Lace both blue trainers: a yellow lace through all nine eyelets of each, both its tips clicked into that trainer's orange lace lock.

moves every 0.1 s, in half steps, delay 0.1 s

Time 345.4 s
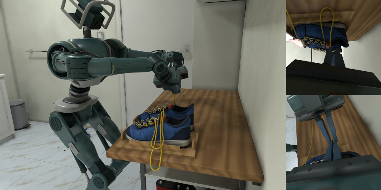C516 R538561497545569557587480455004e445521436 L540564502491568427586468460015e531534615

R496498496480482495500 L519506537
R496500498465468492500 L514500533
R494504498451454489500 L517496537
R494504498441446488500e534458528 L519494543e492494535
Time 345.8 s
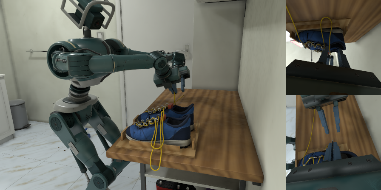C516 R537561496538577550592470475004e449517438 L544565511491568427586468460030e530535624

R494502496437442486500 L521494545e493490537
R496500496435442487500 L521494545
R496500496437442486500 L519494545
R498500494437440486500 L519494547
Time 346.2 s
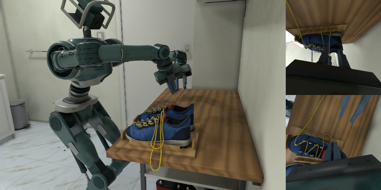C516 R535561496530592525588463531004e456508445 L549564520491568427586468461030e528534631

R500498494437440486500 L521494547
R500496496437444486500 L519496543
R500496498441446486500 L519496541
R500496494451454489500e508466522 L517496535
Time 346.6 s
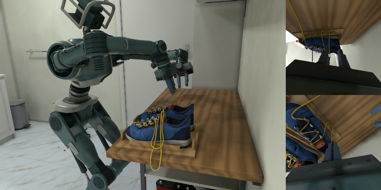C516 R535561495533594499565478573004e459502449 L552563528491568427586468460030e527534636

R497498486465468492500 L512496525
R490502475480482495500 L507498514
R481506459490492499500 L502498506
R483510459
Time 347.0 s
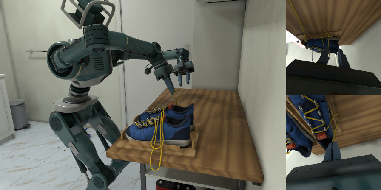C516 R534561491542589482543498590004e457497449 L555562534491568427586468460030e525534640

R490516475 L500500500
R495516490
hold
hold
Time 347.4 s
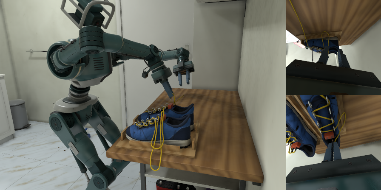C516 R532564486541589481543499590004e455499447 L555562534491568427586468460030e525534640

hold
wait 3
R498506502
R498510502502502498500
R498512502
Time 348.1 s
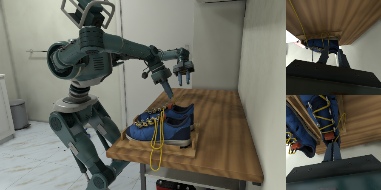C516 R531565486542589482543498590004e455499447 L555562534491568427586468460030e525534640

R500510500
R502506500
R502504498
R502504498
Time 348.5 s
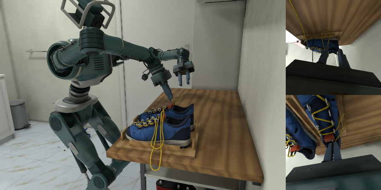C516 R531566486542589482544498590004e456500447 L555562534491568427586468460030e525534640

R504504498
R504504498
R502504500
hold
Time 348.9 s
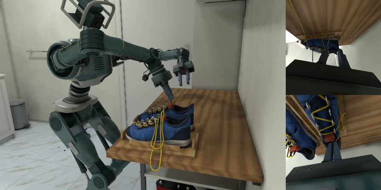C516 R532567486542589482544498590004e456501447 L555562534491568427586468460030e525534640

R500504502
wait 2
R500504502
hold
R498508502
R498510502
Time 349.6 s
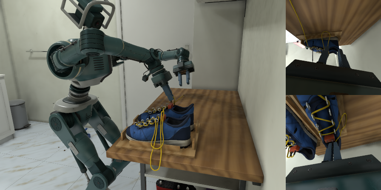C516 R532567486542589481544498590004e456501447 L555562534491568427586468460030e525534640

R498512502
R498514502
R498516502
R498518502
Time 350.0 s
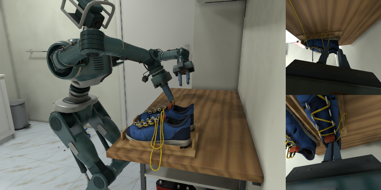C516 R532568486543588481544498590004e456501447 L555562534491568427586468460030e525534640

hold
hold
hold
hold
R500502502
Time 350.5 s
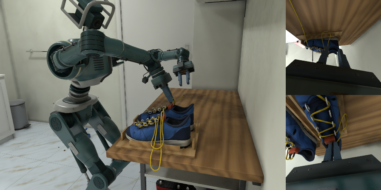C516 R532569486543588481544498590004e456502447 L555562534491568427586468460030e525534640

R500498502
hold
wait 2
R500498500
hold
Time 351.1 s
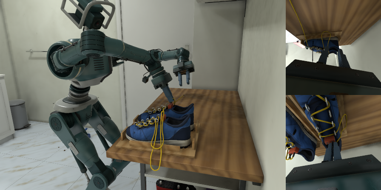C516 R532569486542589482544498590004e456502447 L555562534491568427586468460030e525534640

hold
R500500500 L506508528506500500526
R500500500500500500510 L512518557514500499500
R500500500500500500505 L518526585520500499500
L519530599524502496500e481482539
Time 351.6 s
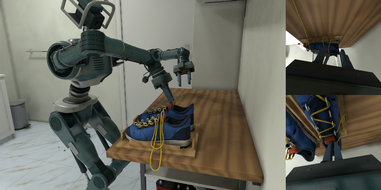C516 R532569486542589482544498590012e456502447 L557564542492572431586470458048e524533642

R496498502 L522532609526502496500e477478544
R490494505 L524532609526500496500
R484486507 L524534609528500498500
R479482510 L524532609528500498500
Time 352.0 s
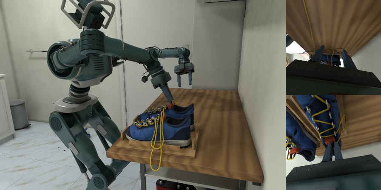C516 R531568487542589482544498590008e456501447 L562571564494584446585476453056e519530651

R471478512 L522532611528500496500
R469476512 L522532611528500496500
R481482509 L522532609526502496500
R492494503 L524532609526502496500
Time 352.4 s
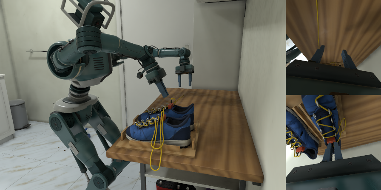C516 R525564489542589482543498590008e453499446 L567577587496593463584484449056e515529658

L524532611528500496500
L524530611528500498500e487490515
L524528609526500498500
L524528607526500496500
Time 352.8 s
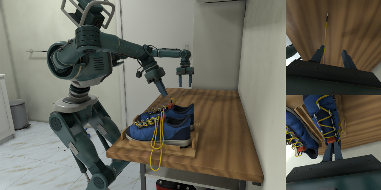C516 R525564489542589482544498590008e453498445 L572584611498598481584492446056e511528662

L519528599524500496500
L518526585522500496500
L514534559516500497500
L506544532
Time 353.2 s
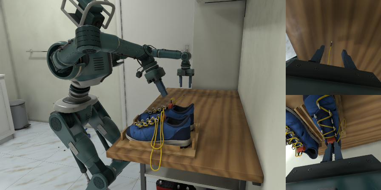C516 R525564489542589482544498590008e453498445 L577591631500600498584499445056e509528664

L501544512504500500500
L500536502
L502522500
hold
